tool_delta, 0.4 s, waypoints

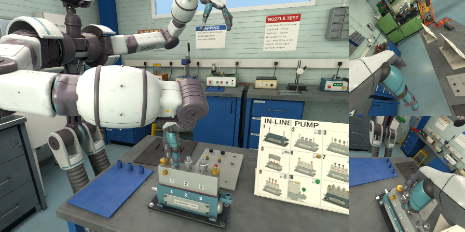R -11 350 613, 0 100 0, -23 0 97, 34, tips 21 30 153, 34 85 154, 9 85 155. L 218 -91 1191, -1 100 0, -99 -1 10, 119, tips 21 14 152, 30 -130 154, 6 -130 154. Base. Camera 540, -1 32 95, 100 3 0

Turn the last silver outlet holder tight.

R500500500500501500490t500507500i500495501m500494500 L500500501 B500500500
